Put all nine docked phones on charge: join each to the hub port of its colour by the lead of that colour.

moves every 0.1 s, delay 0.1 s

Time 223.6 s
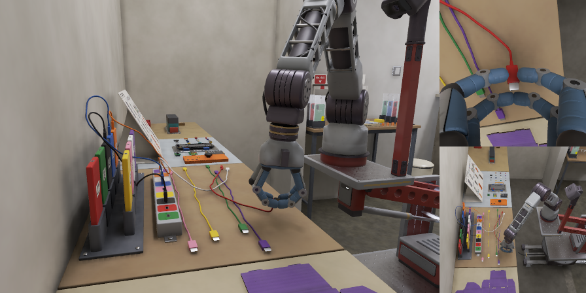C512 R531568406497600506599503510010t519488631i518514631m482506630r482495630e572448466

R507522477505487498500
R506518482501495499500
R503512488
R501505494
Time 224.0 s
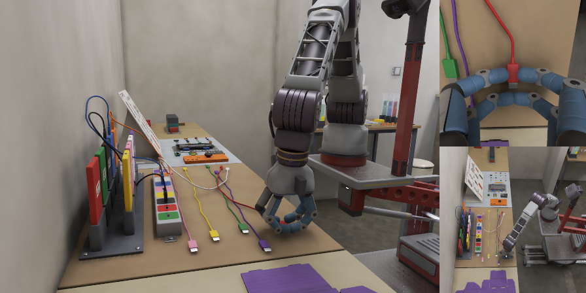C512 R534576399498599510597500523010t519488631i518514631m482506630r482495630e571456458

R501502498
hold
hold
R500501500500500500500
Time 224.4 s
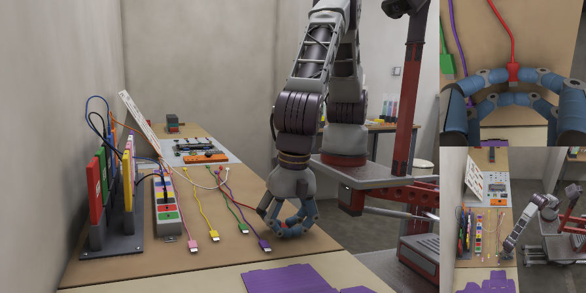C512 R534576398498599510597500523010t519488631i518514631m482506630r482495630e572457458

hold
hold
hold
hold
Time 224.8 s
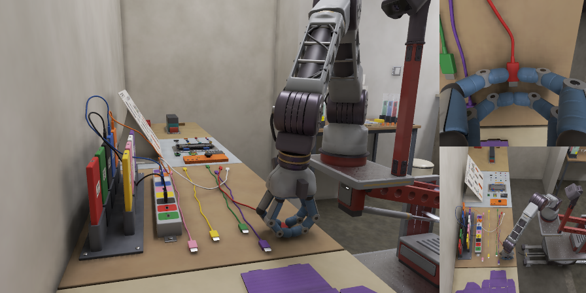C512 R534576398498599510597500523010t519488631i518514631m482506630r482495630e572457457

hold
hold
hold
hold
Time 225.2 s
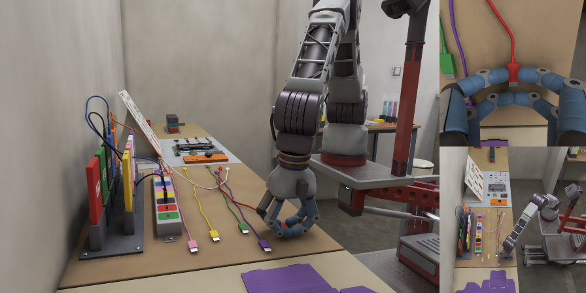C512 R534576398498599510597500523010t519488631i518514631m482506630r482495630e572457457

hold
hold
hold
hold
